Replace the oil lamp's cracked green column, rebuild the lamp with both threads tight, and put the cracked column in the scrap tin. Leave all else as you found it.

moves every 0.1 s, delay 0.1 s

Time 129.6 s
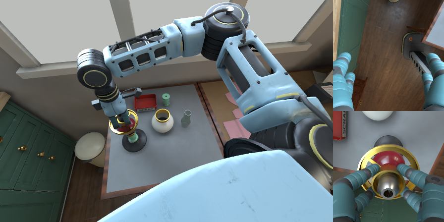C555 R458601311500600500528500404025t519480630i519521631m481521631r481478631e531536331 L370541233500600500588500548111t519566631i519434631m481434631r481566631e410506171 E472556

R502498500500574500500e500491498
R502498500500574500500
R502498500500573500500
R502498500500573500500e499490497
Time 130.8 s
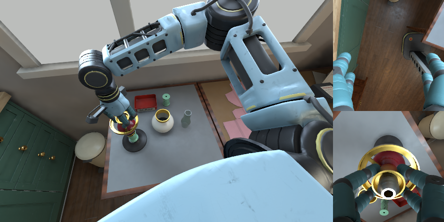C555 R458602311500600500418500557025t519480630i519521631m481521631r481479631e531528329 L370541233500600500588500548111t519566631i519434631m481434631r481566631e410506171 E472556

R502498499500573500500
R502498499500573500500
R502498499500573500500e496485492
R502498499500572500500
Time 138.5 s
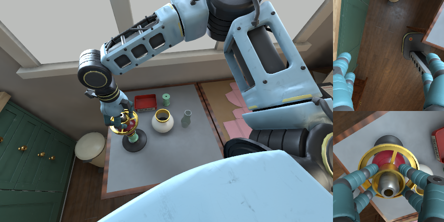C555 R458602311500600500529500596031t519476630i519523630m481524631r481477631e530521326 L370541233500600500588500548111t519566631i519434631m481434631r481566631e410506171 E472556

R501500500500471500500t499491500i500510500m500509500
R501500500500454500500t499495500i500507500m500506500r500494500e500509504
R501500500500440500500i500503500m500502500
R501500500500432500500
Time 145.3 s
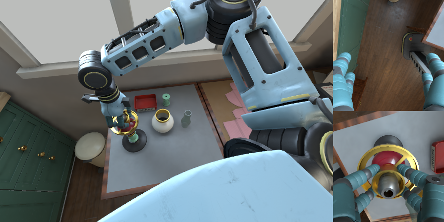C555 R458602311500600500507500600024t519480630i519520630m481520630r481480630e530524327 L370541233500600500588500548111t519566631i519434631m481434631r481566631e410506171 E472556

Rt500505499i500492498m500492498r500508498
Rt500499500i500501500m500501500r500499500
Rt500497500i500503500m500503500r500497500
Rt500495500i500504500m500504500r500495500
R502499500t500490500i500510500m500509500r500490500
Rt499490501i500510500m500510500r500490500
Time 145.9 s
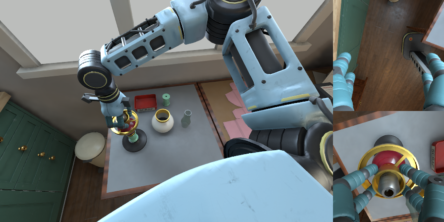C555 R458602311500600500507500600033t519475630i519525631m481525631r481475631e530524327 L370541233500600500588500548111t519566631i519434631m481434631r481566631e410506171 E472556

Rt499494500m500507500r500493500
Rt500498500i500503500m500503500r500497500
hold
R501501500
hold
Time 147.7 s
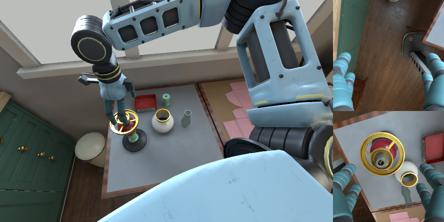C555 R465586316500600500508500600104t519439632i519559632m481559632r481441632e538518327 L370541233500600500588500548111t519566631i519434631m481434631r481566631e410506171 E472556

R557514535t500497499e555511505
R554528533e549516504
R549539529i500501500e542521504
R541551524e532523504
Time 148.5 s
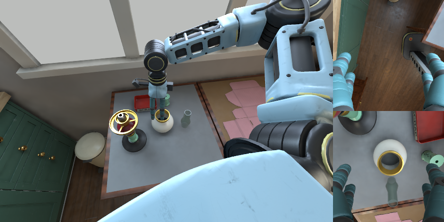C555 R492610334500600500508500600112t519434631i519566631m481566631r481434631e564529330 L369541233500600500588500548111t519566631i519434631m481434631r481566631e409506171 E472556

R506542501
R503526500
hold
hold
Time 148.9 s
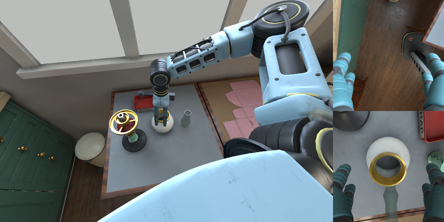C555 R494623335500600500508500600112t519434631i519566631m481566631r481434631e563536332 L370541233500600500588500548111t519566631i519434631m481434631r481566631e410506171 E472556

hold
hold
R502510499
R502520499
R501530499e497521504
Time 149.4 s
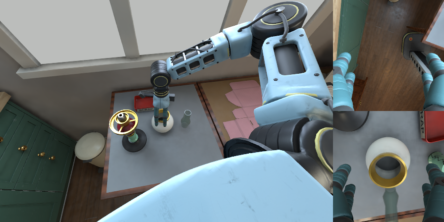C555 R494625335500600500508500600112t519434631i519566631m481566631r481434631e563536333 L369541233500600500588500548111t519566631i519434631m481434631r481566631e410506171 E472556

R501535499e497526504
R501536499
R501534499t500504500i500496500m500496500r500504500
R501527499t500505502i500494502m500494502r500507502
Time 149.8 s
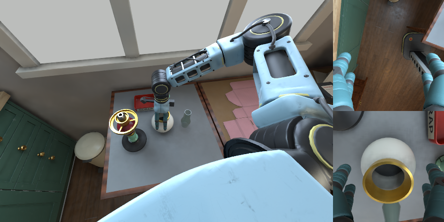C555 R494634335500600500508500600112t519434631i519566631m481566631r481434631e561543334 L369540233500600500588500548111t519566631i519434631m481434631r481566631e410505171 E472556

R501520499t500505500i500496499m500496499r500505500
R501512499t500505500i500490499m500490499r500510500
Ri500491499r500503499
R501502499500499500500t500504500i500496500m500496500r500503500
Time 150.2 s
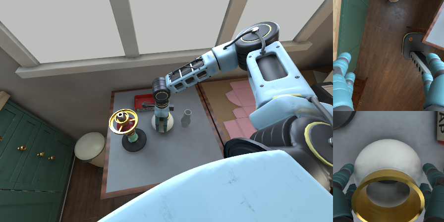C555 R494642335500600500508500600104t519440631i519560632m481560632r481441632e559547334 L370540233500600500588500548111t519566631i519434631m481434631r481566631e410505171 E472556

Ri500498501m500497501r500503501
Rt500508502i500489503m500489503r500513503
Rt500513503i500479503m500479503r500521503
Rt500515502i500476502m500476502r500523502
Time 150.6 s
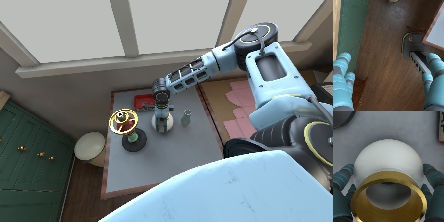C555 R494642335500600500507500600098t519443631i519557632m481557631r481444632e559547335 L369540233500600500588500548111t519566631i519434631m481434631r481566631e410505171 E472556

Ri500477502m500477502
hold
Rt499514502
R501498500
R501494500
R501489500
R501484499
R501475499
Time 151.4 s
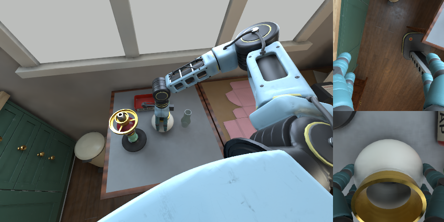C555 R494641335501600500507500600097t519443631i519556632m481556631r481444632e559546334 L369540233500600500588500548111t519566631i519434631m481434631r481566631e410505171 E472556

R500461499
R499448498
R497439497e512473494
R494434495e507472494
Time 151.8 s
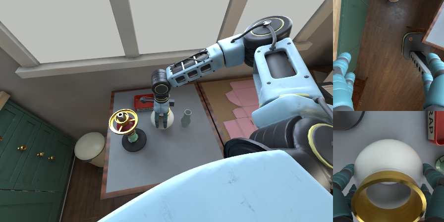C555 R493630335500600500507500600097t519443631i519556632m481556631r481444632e563542333 L370540233500600500588500548111t519566631i519434631m481434631r481566631e410505171 E472556

R491433493e503472494
R488433491e498473494
R485434488e493473494
R481435486e488474495
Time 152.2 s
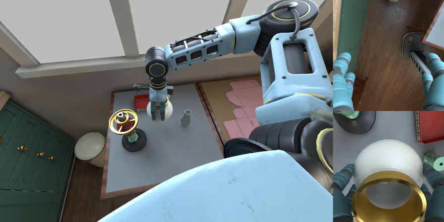C555 R491609333500600500507500600097t519443631i519556632m481556631r481445632e564533331 L370540233500600500588500548111t519566631i519434631m481434631r481566631e410505171 E472556

R477436484e482474495
R473439481e476474495
R469443478e470474494
R464448475e464474492
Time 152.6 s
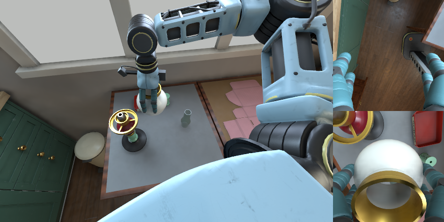C555 R484589328500600500507500600097t519443631i519556632m481556631r481445632e560525330 L370540233500600500588500548111t519566631i519434631m481434631r481566631e410505171 E472556

R460454472
R456464469
R455477468
R459494471
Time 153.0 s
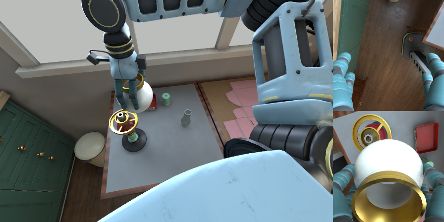C555 R471573320501600500507500600097t519443631i519556632m481556631r481445632e547517327 L370540233500600500588500548111t519566631i519434631m481434631r481566631e410505171 E472556

R468512477
R480529486e476507499
R491543493e486512503
R498545497e492515506
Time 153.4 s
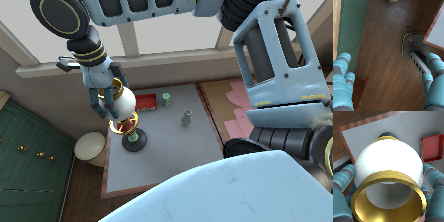C555 R459575312501600500507500600097t519443631i519556632m481556631r481445632e535516325 L370540233500600500588500548111t519566631i519434631m481434631r481566631e410505172 E472556

R501540499e495514506
R502528499e497510504
hold
R502506499
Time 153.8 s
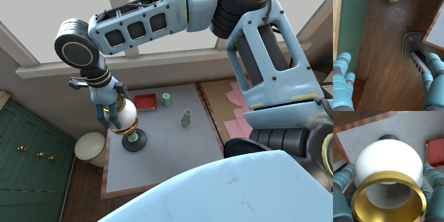C555 R458588311501600500507500600097t519443631i519556632m481556631r481445632e532520326 L370540233500600500588500548111t519566631i519434631m481434631r481566631e410505171 E472556

hold
R502499500500500501500
R502499500
hold
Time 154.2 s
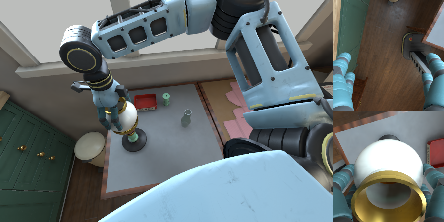C555 R458590311500600500507500600097t519443631i519556632m481556631r481445632e532521327 L370540233500600500588500548111t519566631i519434631m481434631r481566631e410505171 E472556

hold
R502501500
R502503500
R502505500
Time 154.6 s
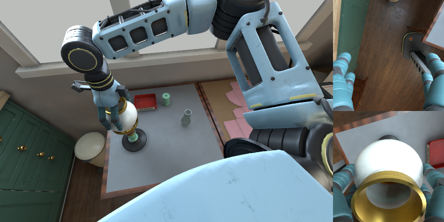C555 R458590311500600500507500600097t519443631i519556632m481556631r481445632e532521327 L370540233500600500588500548111t519566631i519434631m481434631r481566631e410505171 E472556

R502506500
hold
hold
hold
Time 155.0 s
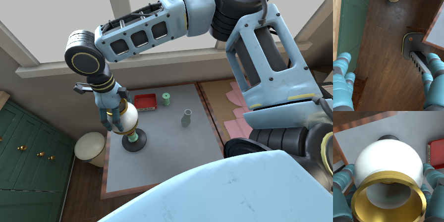C555 R458592311500600500507500600097t519443631i519556632m481556631r481445632e532522327 L370540233500600500588500548111t519566631i519434631m481434631r481566631e410505171 E472556

hold
R502503499
R502506499t500510502i500483502m500483502r500516502
R501506499t500503501i500494501m500494501r500505501
Rt500499500i500501500m500501500r500499500
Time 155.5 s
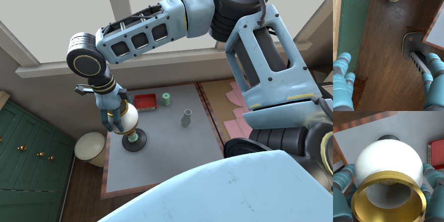C555 R458593311500600500507500600097t519443631i519556632m481557631r481444632e532522327 L370540233500600500588500548111t519566631i519434631m481434631r481566631e410505171 E472556

Rt500497500i500503500m500503500r500497500
R501501500t500495500i500505500m500505500r500495500
Rt500492500i500508500m500508500r500492500
Rt500494500
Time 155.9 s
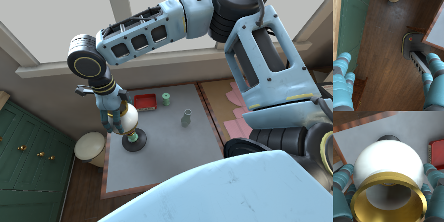C555 R458594311500600500507500600104t519440631i519560631m481560631r481441632e531523327 L370540233500600500588500548111t519566631i519434631m481434631r481566631e410505172 E472556

Ri500504500m500504500
hold
hold
R502487499
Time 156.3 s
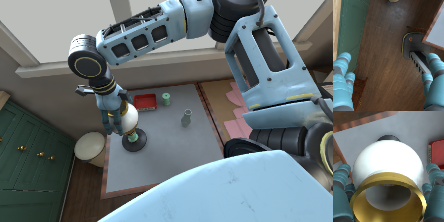C555 R458594311500600500507500600112t519433631i519566631m481566631r481434632e532523327 L370540233500600500588500548111t519566631i519434631m481434631r481566631e410505171 E472556

R501472499
R501454499
R503442500e506478491
R509442502
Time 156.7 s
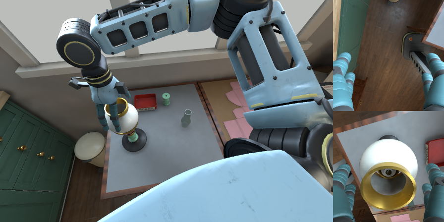C555 R458585311500600500507500600112t519433631i519566631m481566631r481434632e533520326 L370540233500600500588500548111t519566631i519434631m481434631r481566631e410505171 E472556

R518450505t500506500i500494500m500494500r500506500
R534467510t500512500i500488500m500488500r500512500
R548483516t500512500
R560501520t500511499i500490499m500489499r500510499e557506506
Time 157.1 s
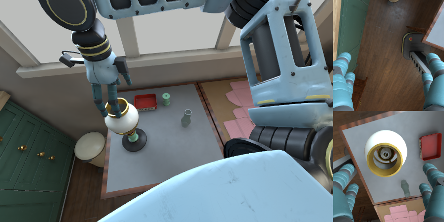C555 R465570314499600500507500600101t519442631i519559632m481559632r481442632e539515325 L370540233500600500588500548111t519566631i519434631m481434631r481566631e410505172 E472556

R565513521t500511499i500490499m500489499r500510499e561513504
R565523521t500512500i500489500m500489500r500510500e562519502
R564530520t500513500i500488500m500488500r500511500e561525500
R562535519t500513500i500488500m500487500r500512500e559528496
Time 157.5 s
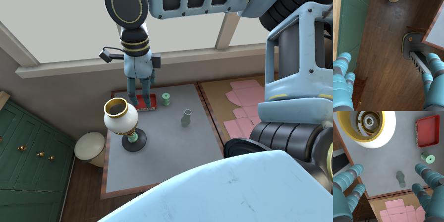C555 R484574321499600500507500600075t519456631i519547631m481547631r481453631e558518327 L369539233500600500588500548111t519566631i519434631m481434631r481566631e410505171 E472556

R560539519t500512500i500488500m500488500r500511500
R558543518t500512500i500488500m500488500r500511500
R556546517t500510500i500488500m500488500r500512500
R553550516t500505500i500489500m500489500r500512500
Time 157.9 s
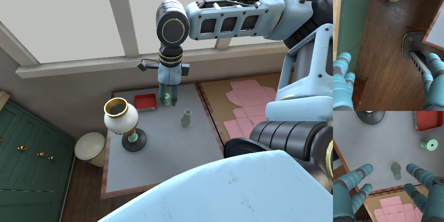C555 R501584327499600500507500600050t519469631i519535631m481535631r481464631e578528325 L369540233500600500588500548111t519566631i519434631m481434631r481566631e410505171 E472556

R550553515t500504500i500495500m500495500r500505500
R545556513t499500500m500499500r500502500
R538557510t500505499i500494498m500494498r500506498
R527551507t500501500i500499500m500499500r500502500
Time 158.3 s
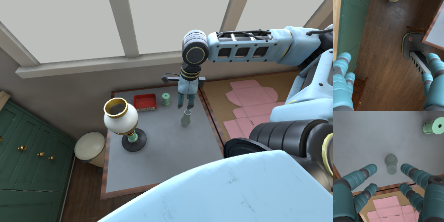C555 R518603333499600500507501600035t518475631i519527631m481526631r481473632e592540319 L369540233500600500588500548111t519566631i519434631m481434631r481566631e409505171 E472556

R517542504t500504499i500493498m500493498r500507498
R509527501t500499501i500500501m500501501r500500501
hold
Ri500502501m500502501r500498501
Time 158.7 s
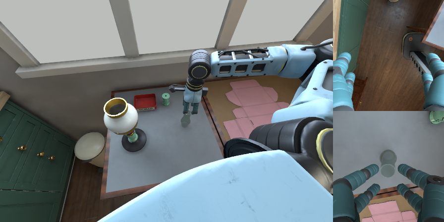C555 R524616335500600500507500600029t519477631i519522631m481522630r481477631e596546316 L369540233500600500588500548111t519566631i519434631m481434631r481566631e409505171 E472556

Rt500499500r500499500
hold
hold
R501510499
R500521498
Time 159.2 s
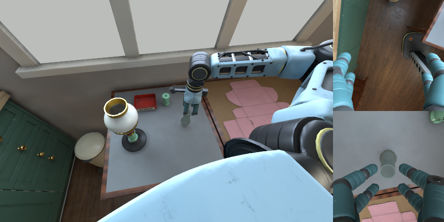C555 R524616335500600500507500600032t519476631i519524631m481524631r481476631e596546316 L369540233500600500588500548111t519566631i519434631m481434631r481566631e409505172 E472556

R500531498
R500533499t500505500i500495500m500495500r500505500
R501529499
R501522499t500510500i500489500m500490500r500511500
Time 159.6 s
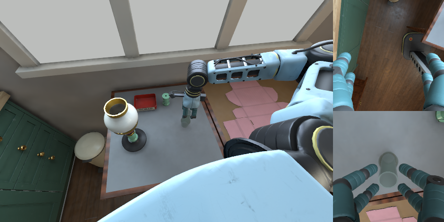C555 R524625334500600500507500600031t519477631i519523631m481523631r481476631e595547318 L369540233500600500588500548111t519566631i519434631m481434631r481566631e409505172 E472556

R501513499500499500500t500502499i500497499m500497499r500503499
Rt500505499i500492498m500492498r500508498
Rt500505500i500495500m500495500r500505500
Rt500504501i500496501m500497501r500504501
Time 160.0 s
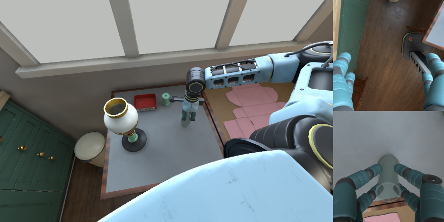C555 R524630334500600500507500600017t519483631i519516631m481516631r481484631e594549319 L369540233500600500588500548111t519566631i519434631m481434631r481566631e409505171 E472556

Rt500499501i500501501m500502501r500499501
Rt500501499i500496498m500497498r500504498
Rt500505497i500491495m500491496r500509496
Rt500507497i500488495m500489495r500511495
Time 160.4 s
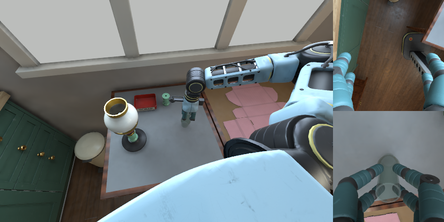C555 R524630334500600500506500600012t519485631i519514631m481514630r481486631e594549319 L369540233500600500588500548111t519566631i519434631m481434631r481566631e409505172 E472556

Ri500490496
hold
Rm500492497
R500499499
hold
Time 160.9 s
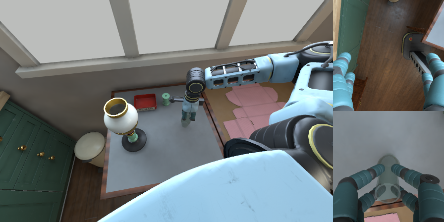C555 R524631334500600500506500600009t519487630i519512630m481511630r481488630e593549319 L369540233500600500588500548111t519566631i519434631m481434631r481566631e409505171 E472556

R500499499
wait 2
R500489499
R500478499
R498463498
R494452497
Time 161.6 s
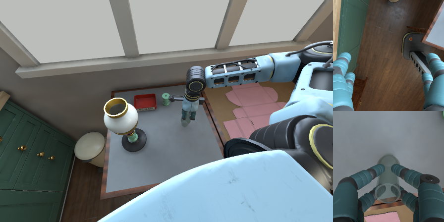C555 R523628334500600500506500600009t519487630i519512630m481512630r481488630e594548318 L369540233500600500588500548111t519566631i519434631m481434631r481566631e409505171 E472556

R487441494
R480436492e490479507
R473434490500499500500
R467435488
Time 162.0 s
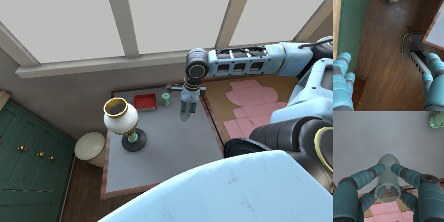C555 R520611333500600500506500600009t519487630i519512630m481512630r481488630e594544318 L369540233500600500588500548111t519566631i519434631m481434631r481566631e409505172 E472556

R463437486
R460439484
R457441484e457463515
R455443483
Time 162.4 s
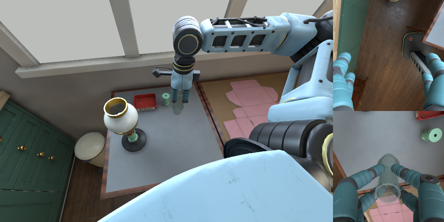C555 R509590329500600500505500600009t519487630i519512630m481512630r481488630e585535323 L369539233500600500588500548111t519566631i519434631m481434631r481566631e409505172 E472556

R453445482
R451447481
R449449481
R448451480e445468497
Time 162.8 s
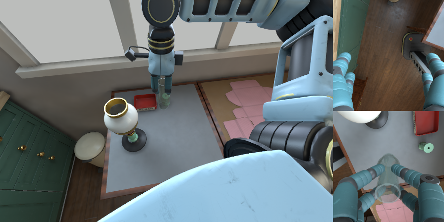C555 R494572324500600500505500600009t519487630i519512630m481512630r481488630e570523326 L369540233500600500588500548111t519566631i519434631m481434631r481566631e410505171 E472556

R446454480e443470492
R445457479e441473488
R444463479e440478486
R445471480e442483484
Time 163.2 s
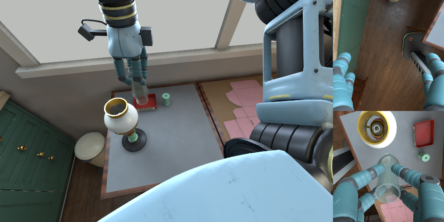C555 R476556318501600500505500600009t519487630i519512630m481512630r481488630e551513325 L370540233500600500588500548111t519566631i519434631m481434631r481566631e410505171 E472556

R455487483
R467504487
R482523493
R493536497
